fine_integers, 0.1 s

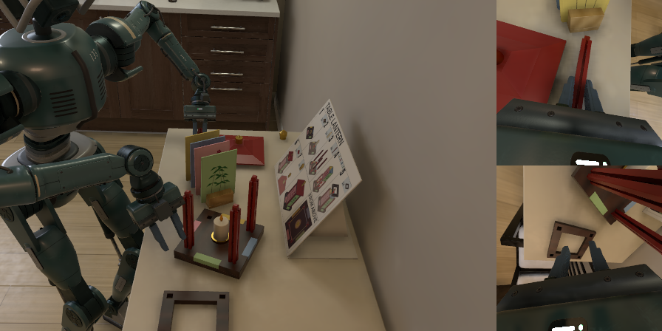R 505 -146 158, 37 5 -93, 39 89 21, 36. L 216 399 38, 36 -59 -72, -86 -51 -1, 19. Base. Camera 981 -742 895, -37 73 -57, 88 48 5
50529,-14635,15810,6193,27042,1929,3603,21604,39897,3793,22748,-13009,9194,1918,0,0,0

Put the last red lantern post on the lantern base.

50513,-14647,15796,6188,27046,1925,3603,21500,38985,7902,22852,-13920,9380,0,-13,1,1
